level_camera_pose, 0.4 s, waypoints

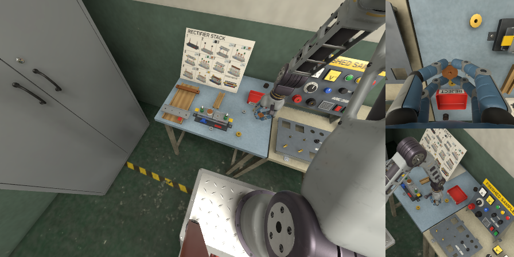R 360 580 399, 0 100 1, -93 0 36, 5, tips 19 -10 145, 18 11 145, -18 10 145, -18 -9 145. Camera 1502, 0 88 48, 100 0 0
R590645350500600501407500536005t500500500i500500500m500500500r500500500

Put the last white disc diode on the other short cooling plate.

R553635355500600500407500536000t499510495i500485493m500486494r500515493
